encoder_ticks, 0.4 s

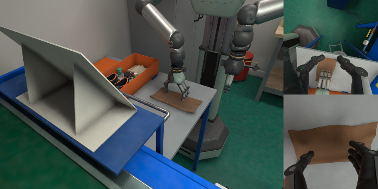R joints 78 9 -109 82 -67 -10 72, 491 -11 46, 1 1 -100, 0 100 1, 93, tips 0 -55 145, 23 56 146, 0 55 147, -23 56 147. L joints 98 48 -112 111 -73 0 -19, 482 246 185, 0 -1 -100, 99 14 0, 32, tips 0 26 145, 23 -103 129, 0 -24 147, -23 -103 129. Torso joints 888. Base. Camera 1274 372 711, -62 -49 -61, -59 80 -5
2931,2156,809,2982,1290,1937,2873,93,0,-55,145,23,56,146,0,55,147,-23,56,147,3167,2589,775,3313,1222,2043,1829,32,0,26,145,23,-103,129,0,-24,147,-23,-103,129,888,0,0,2048

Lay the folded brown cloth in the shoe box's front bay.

2918,2149,803,2964,1301,1934,2862,75,0,-45,145,23,47,146,0,46,147,-23,43,147,3167,2589,775,3313,1222,2044,1829,32,0,26,145,23,-103,129,0,-24,147,-23,-102,129,888,0,0,2048
